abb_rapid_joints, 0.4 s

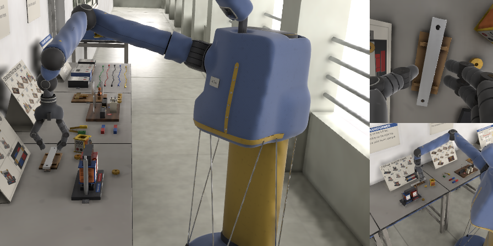R joints 114 41 -122 96 -74 16 -10, 808 -329 72, -1 -2 -100, -88 47 0, 44, tips 0 -34 176, 15 32 178, -15 32 178. Torso joints 626. Base. Camera 1590 1278 780, -65 -69 -33, -74 68 4
MoveAbsJ [113.7,41.0,-122.2,95.9,-73.7,15.6,-9.8], vmax, fine, tool0;
g_MoveTo 43.6;
Set_thumb [0.0,-33.9,176.1];
Set_index [15.2,32.1,177.9];
Set_middle [-15.2,32.3,177.6];
Set_torso [626.3];
Set_base [0.0,0.0,0.0];

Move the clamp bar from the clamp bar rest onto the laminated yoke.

MoveAbsJ [112.2,42.5,-121.2,96.2,-72.7,14.2,-2.7], vmax, fine, tool0;
Set_index [15.2,32.6,177.8];
Set_middle [-15.2,32.4,177.5];
Set_base [0.2,-0.1,0.0];
